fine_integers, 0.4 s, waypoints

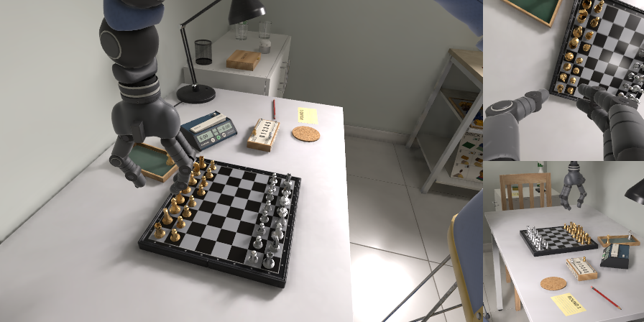R 731 10 158, 0 0 -100, -94 -34 0, 51, tips 0 -38 177, 15 35 178, -15 36 178. Camera 442 338 532, 26 -74 -62, -93 -36 4
73092,1044,15763,25661,-18061,28,5068,0,-3769,17674,1517,3537,17835,-1517,3560,17826

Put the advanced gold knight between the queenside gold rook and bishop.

73079,1039,22780,25629,-18044,-11,5502,0,-3928,17663,1517,3755,17823,-1517,3777,17815
